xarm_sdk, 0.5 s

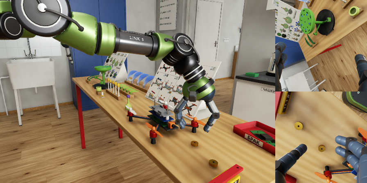R 510 -384 890, 0 2 -100, -49 87 2, 53, tips 0 -36 145, 12 35 146, -12 34 146. L 481 494 1065, 59 41 -70, -58 -39 -72, 126, tips 0 75 145, 12 -74 147, -12 -74 147. Base. Camera 52 -688 1148, 59 76 -27, 79 -62 -1
right.set_servo_cartesian([510.3, -383.7, 890.2, 178.8, 0.4, -150.8])
right.set_gripper_position(360)
right.move_thumb(0.0, -36.0, 145.4)
right.move_index(11.5, 34.5, 146.4)
right.move_middle(-11.5, 34.4, 146.5)
left.set_servo_cartesian([481.4, 494.0, 1065.0, -134.2, 0.2, -55.6])
left.set_gripper_position(850)
left.move_thumb(0.0, 75.2, 145.4)
left.move_index(11.5, -74.1, 146.5)
left.move_middle(-11.5, -74.1, 146.5)
base.move(0.0, 0.0, 0.0)

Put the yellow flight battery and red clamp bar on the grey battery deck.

right.set_servo_cartesian([477.6, -478.5, 860.1, 179.8, 0.3, -175.1])
right.set_gripper_position(361)
right.move_thumb(0.0, -36.2, 145.4)
right.move_index(11.5, 34.0, 146.4)
right.move_middle(-11.5, 33.9, 146.5)
left.set_servo_cartesian([481.5, 493.9, 1064.9, -134.3, 0.2, -55.6])
base.move(0.1, 0.0, 0.0)
